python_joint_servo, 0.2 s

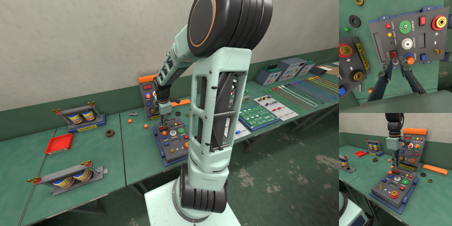R joints 28 19 27 121 -12 42 -87, 425 -31 129, 0 1 -100, -100 -6 0, 23. Torso joints 324. Base. Camera -5 104 681, 64 -26 -72, -37 -93 0
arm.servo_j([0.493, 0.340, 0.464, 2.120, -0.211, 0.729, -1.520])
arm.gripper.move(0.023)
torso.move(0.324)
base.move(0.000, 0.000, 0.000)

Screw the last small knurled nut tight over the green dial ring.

arm.servo_j([0.607, 0.299, 0.493, 2.160, -0.209, 0.734, -1.770])
arm.gripper.move(0.010)
